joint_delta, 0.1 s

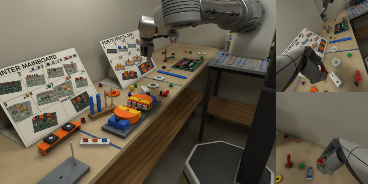R joints 30 74 -39 114 46 -59 64, 639 -408 145, 4 15 -99, 98 -18 1, 8, tips 16 32 134, 17 65 136, 7 49 68, -11 46 61. L joints 53 94 -67 141 75 -36 12, 477 274 183, 0 0 -100, -58 81 0, 11, tips 15 -31 134, 17 -67 136, 7 -48 69, -11 -47 61. Torso joints 736. Base. Camera -38 1177 533, 48 -75 -45, -84 -54 0

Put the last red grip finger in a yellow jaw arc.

R494552494558597569343492t501508498i501492498m500500500r500500501 L500500500500499499501489t497492498i501508498m500500500r500500500
